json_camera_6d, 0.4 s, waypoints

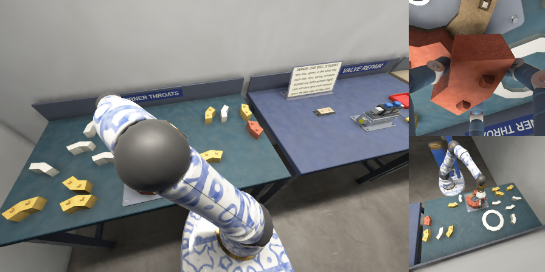R -276 15 671, -4 40 91, -71 -65 26, 53, tips 0 -41 147, 27 15 146, -28 16 145. Base. Camera 653, 0 -62 -78
{"arm": {"position": [-0.276, 0.015, 0.671], "rotation": [-0.699, 0.641, -0.315, -0.714, -0.652, 0.257], "gripper": 0.053, "thumb": [0.000, -0.041, 0.147], "index": [0.027, 0.015, 0.146], "middle": [-0.028, 0.016, 0.145]}, "base": [0.000, 0.000, 0.000]}

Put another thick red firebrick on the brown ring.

{"arm": {"position": [-0.297, 0.036, 0.663], "rotation": [-0.684, 0.650, -0.330, -0.728, -0.638, 0.252], "gripper": 0.038, "thumb": [0.000, -0.017, 0.139], "index": [0.020, 0.000, 0.141], "middle": [-0.018, -0.001, 0.140]}, "base": [0.000, 0.000, 0.000]}
